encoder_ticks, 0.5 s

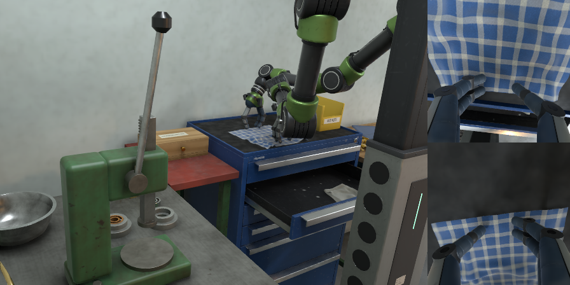R joints -11 36 54 39 -85 97, 663 -38 984, 0 -2 -100, 5 -100 2, 44, tips 0 -31 146, 12 30 147, -12 30 146. L joints -29 7 98 32 -83 124, 458 -50 985, 0 2 -100, 5 -100 -2, 44, tips 0 31 146, 12 -30 147, -12 -30 147. Torso joints 785. Base. Camera -721 1038 1489, 80 -50 -33, -52 -85 6
1920,2460,2662,2488,1084,3147,44,0,-31,146,12,30,147,-12,30,146,1720,2128,3161,2418,1103,3459,44,0,31,146,12,-30,147,-12,-30,147,785,0,0,2048

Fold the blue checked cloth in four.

1920,2466,2635,2489,1101,3134,44,0,-31,146,12,29,147,-12,30,146,1722,2125,3146,2420,1117,3448,44,0,31,146,12,-30,147,-12,-30,147,785,0,0,2048
